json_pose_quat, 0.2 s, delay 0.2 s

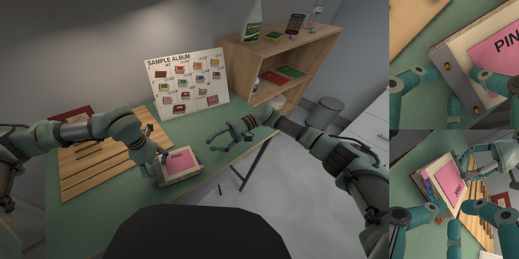R 476 -37 91, -40 86 -33, 68 52 52, 21, tips 0 -18 146, 16 10 147, -16 9 147. L 394 169 49, 6 -16 -98, 43 -89 17, 43, tips 0 30 147, 25 -15 147, -26 -15 147. Base. Camera 106 5 560, 68 4 -73, 5 -100 0
{"right": {"position": [0.476, -0.037, 0.091], "rotation": [0.378, -0.221, -0.784, -0.440], "gripper": 0.021, "thumb": [0.000, -0.018, 0.146], "index": [0.016, 0.010, 0.147], "middle": [-0.016, 0.009, 0.147]}, "left": {"position": [0.394, 0.169, 0.049], "rotation": [0.086, 0.971, 0.223, 0.013], "gripper": 0.043, "thumb": [0.000, 0.030, 0.147], "index": [0.025, -0.015, 0.147], "middle": [-0.026, -0.015, 0.147]}, "base": [0.000, 0.000, 0.000]}

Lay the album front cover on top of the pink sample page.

{"right": {"middle": [-0.016, 0.009, 0.146]}, "left": {"position": [0.401, 0.182, 0.074], "rotation": [0.085, 0.965, 0.248, 0.014], "gripper": 0.029, "thumb": [0.000, 0.019, 0.147], "index": [0.016, -0.009, 0.147], "middle": [-0.021, -0.012, 0.147]}}
